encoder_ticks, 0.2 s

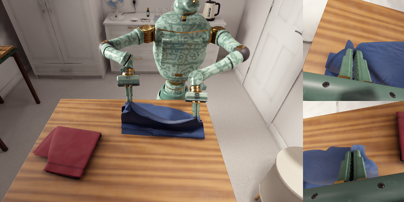R joints 93 56 -74 99 -142 70 -160, 673 -296 242, 74 10 -66, 14 -99 0, 4. L joints 105 17 -110 91 60 -75 116, 670 52 145, 78 -2 -63, -1 -100 3, 6. Torso joints 257. Base. Camera 1425 -153 866, -77 -3 -64, -4 100 0
3105,2686,1203,3172,435,2845,231,4,3247,2242,795,3078,2726,1199,3372,6,257,0,0,2048

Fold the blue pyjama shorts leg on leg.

3135,2646,1178,3098,455,2816,219,5,3253,2235,800,3047,2737,1218,3341,7,256,0,0,2048
